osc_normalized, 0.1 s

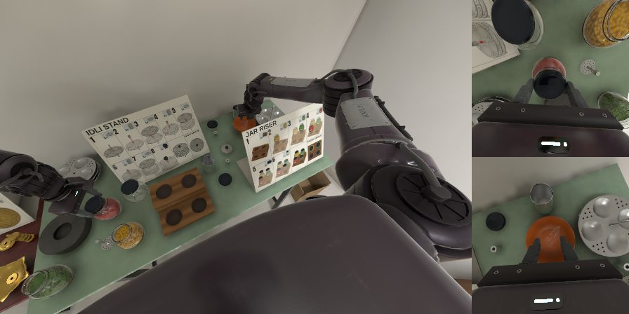R 684 -382 886, 45 -12 -88, -25 -97 0, 40. L 517 353 894, 1 0 -100, -93 36 -1, 65. Base. Head -27 56. Camera 121 -32 1475, 49 -26 -83, -46 -89 0

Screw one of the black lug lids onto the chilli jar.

[-0.003, -0.001, 0.002, 0.000, 0.000, 0.000, 0.26, 0.005, -0.002, 0.010, -0.012, 0.005, 0.236, -0.01, 0.000, 0.000, 0.000, 0.000, 0.000]
